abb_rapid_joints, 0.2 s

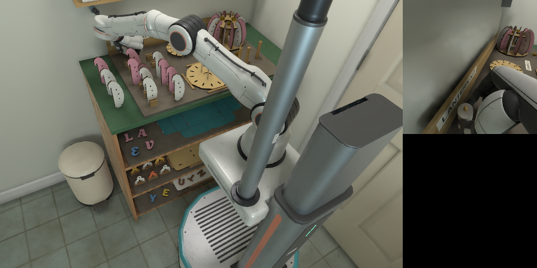R joints -25 63 49 -71 75 120, 882 202 914, 50 7 -86, 12 -99 -1, 17, tips 22 39 176, 22 93 178, 9 62 96, -14 58 86, -30 57 77. Torso joints 533. Base. Camera -336 526 1699, 55 -37 -75, -49 -87 7
MoveAbsJ [-25.4,62.8,49.3,-71.4,75.1,120.0], vmax, fine, tool0;
g_MoveTo 16.7;
Set_thumb [21.8,39.2,176.3];
Set_index [21.5,92.9,177.8];
Set_middle [9.3,61.5,95.9];
Set_ring [-13.8,57.5,86.1];
Set_little [-29.8,57.5,77.5];
Set_torso [533.1];
Set_base [0.0,0.0,0.0];

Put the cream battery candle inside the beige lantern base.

MoveAbsJ [-26.2,64.0,46.9,-73.9,78.8,117.7], vmax, fine, tool0;
g_MoveTo 1.9;
Set_thumb [22.6,48.5,174.5];
Set_index [22.4,84.6,175.5];
Set_middle [9.3,61.5,93.0];
Set_ring [-13.9,58.2,83.1];
Set_little [-29.9,58.2,75.3];
Set_base [0.1,-0.1,0.0];
